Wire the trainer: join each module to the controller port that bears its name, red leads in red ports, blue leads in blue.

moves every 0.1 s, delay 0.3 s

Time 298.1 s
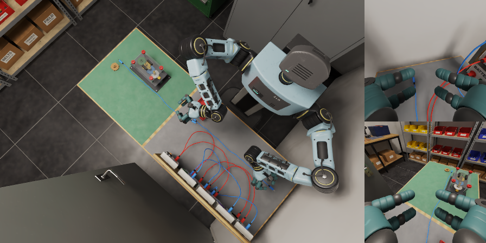C582 R489766304414547519521500598031t519476609i519524609m481524609r481476609e506703353 L611794206550546427417500444032t519524609i519476609m481476609r481524609e639721223

L525548492500491501500
L519541493500494501500e506533496
L513530495e508528498
R501500501 L508520497e508522499
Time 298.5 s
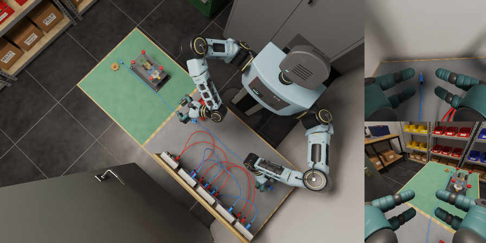C582 R489766304414547519521500598031t519476609i519524609m481524609r481476609e506703354 L622814203563547438430501429032t519524609i519476609m481476609r481524609e638733221

L504510498
hold
hold
hold
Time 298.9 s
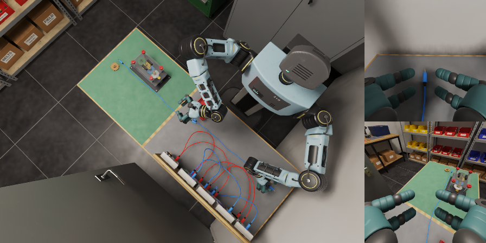C582 R489766304414547519521500598031t519476609i519524609m481524609r481476609e506703353 L628826201566547442434500425032t519524609i519476609m481476609r481524609e640743220

hold
L505504497t500495500i500505500m500505500r500495500e505507500
L510509493e511513500
L513513490t500495500i500505500m500505500r500495500e516517500
L514515490t500495500i500505500m500505500r500495500e515518501
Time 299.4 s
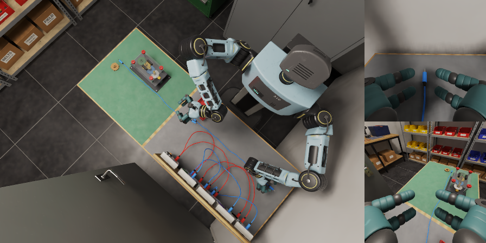C582 R489766304414547519521500598031t519476609i519524609m481524609r481476609e506702353 L628827200566547441433500425032t519524609i519476609m481476609r481524609e641744220

L510514493t500498500i500503500m500503500r500497500
L507513496t500495497i500508495m500508495r500492495
L503510499t500499500i500502500m500502500r500498500
L501507500t500495498i500507496m500507496r500492496
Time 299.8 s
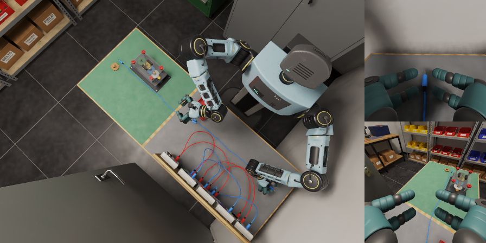C582 R489766304414547519521500598031t519476609i519524609m481524609r481476609e506702353 L631831197566547442434500425020t519518609i519481609m481481609r481519609e646748220

L500504501t500501501i500499501m500499501r500501501
Lt500501502i500498502m500498502r500502502
Lt500502502i500497503
hold
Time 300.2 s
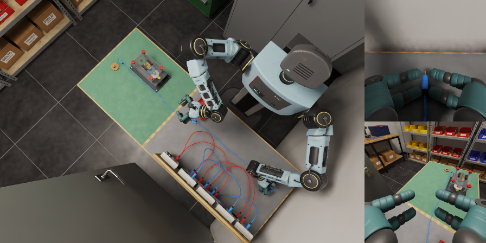C582 R489766304414547519521500598031t519476609i519524609m481524609r481476609e506702352 L633835196566547441434500425011t519514608i519487607m481487607r481513607e646751220

Lt500495500i500504501m500504501r500496501
hold
Lt500495500i500505500m500505500r500495500
Lt500495500i500505500m500505500r500495500
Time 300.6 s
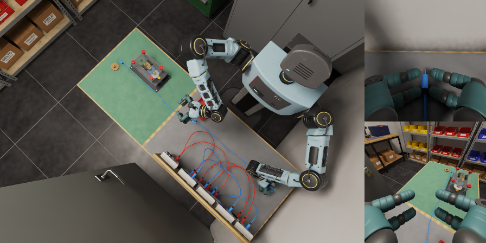C582 R489766304414547519521500598031t519476609i519524609m481524609r481476609e506702352 L633835196566547441433500425013t519515609i519485609m481486608r481514609e646751220

Lt500495500i500505500m500503500r500495500
Lt500495500i500505500m500499500r500501500
Lt500499498i500503497m500504497r500496497
Lt500498497i500505495m500507495r500493495
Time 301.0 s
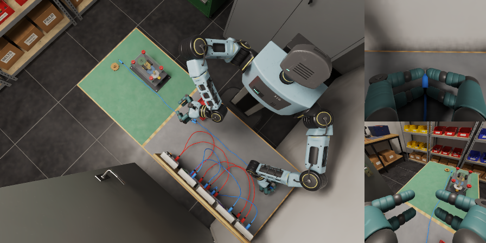C582 R489766304414547519521500598031t519476609i519524609m481524609r481476609e506702352 L633835196566547441433500425001t519508609i519491609m481490609r481510609e646751220

Lt500500498i500501498m500503498r500497498
Lt500496497i500506496m500508495r500492495
L501497501t500490491i500515486m500518484r500482484
L501492501t500484485i500522475m500524473r500476473
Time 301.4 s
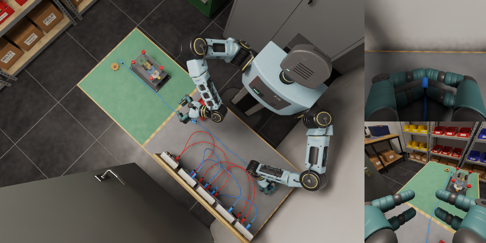C582 R489766304414547519521500598031t519476609i519524609m481524609r481476609e506702352 L633835196566547441433500425000t519506608i519494608m481490609r481509609e646751220

L500480501t500485484i500522473m500525470r500475470
L499467501t500485485i500521474
L497454501499502500500i500521475
L493445501499505500500t500486486
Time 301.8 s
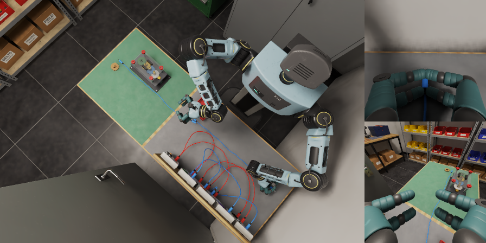C582 R489766304414547519521500598031t519476609i519524609m481524609r481476609e506702352 L633834196566547441433500425000t519504606i519495607m481491609r481509609e647751220

L490440502499507499500
L488438502500509499500
L488438503500510499500
L487437503499510499500
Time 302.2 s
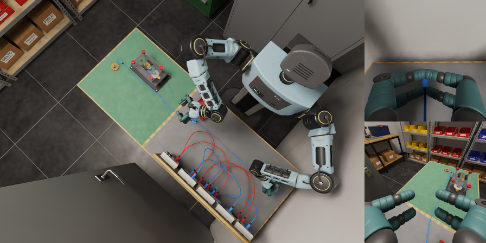C582 R489766304414547519521500598031t519476609i519524609m481524609r481476609e506702353 L631819196563548439431500428000t519504606i519495607m481491609r481509609e652743219

L487437503499510499500e515469506
L486437502499510499500e511465508
L487438502499509499500e508462510
L487439503499509499500e509464511
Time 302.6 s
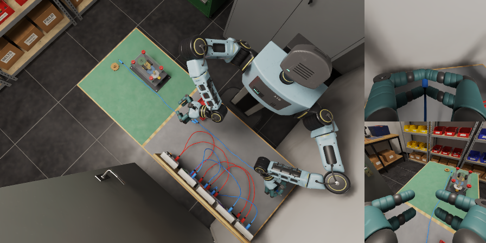C582 R489766304414547519521500598031t519476609i519524609m481524609r481476609e506702352 L627798197556548432423500437000t519504606i519495607m481491609r481509609e660734220

L489447503499508500500e508471511
L492460503499506500500e507480508
L495475502500504500500e504489505
L498488501500502499500e500494502
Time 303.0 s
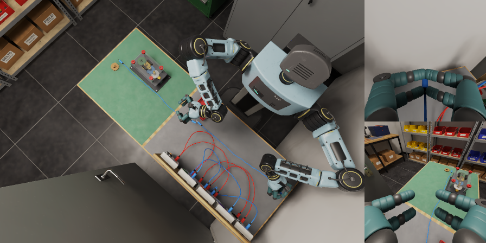C582 R489766304414547519521500598031t519476609i519524609m481524609r481476609e506702353 L622777197548547426416500446000t519504606i519495607m481491609r481509609e664722224

L499495500
hold
hold
hold
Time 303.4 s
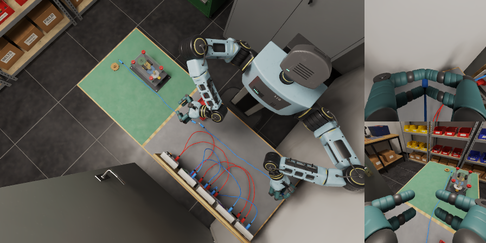C582 R489766304414547519521500598031t519476609i519524609m481524609r481476609e506702353 L620769197544547424413500450000t519504606i519495607m481491609r481509609e666716226

R507507499499502500500
R514515495499504500500
R523527490500508500500e510509458
R530536486500510500500e517512445
R536543484500512500500e525515438
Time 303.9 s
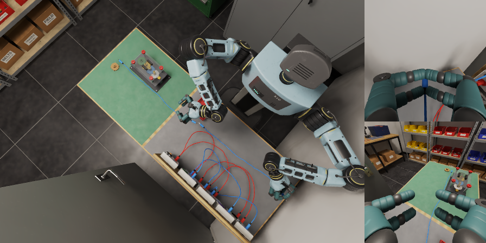C582 R490766304414547519522500598031t519476609i519524609m481524609r481476609e506703352 L620769197544547424413500450000t519504606i519495607m481491609r481509609e666716226

R540546484500513500500e528522437
R541548484500514500500e527531442
R541549484499514499500e525540449
R541549484499514499500
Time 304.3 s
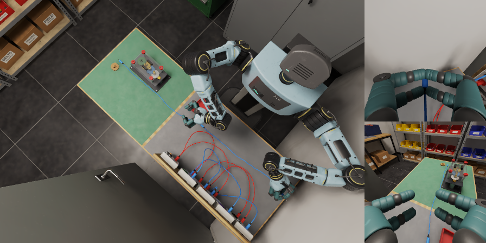C582 R498777300416546529532500595031t519476609i519524609m481524609r481476609e511706335 L620769197544547424413500450000t519504606i519495607m481491609r481509609e666716226

R541549484499514499500 L500499502
R541549483499514499500
R540549484499513499500
R536548486499512499500
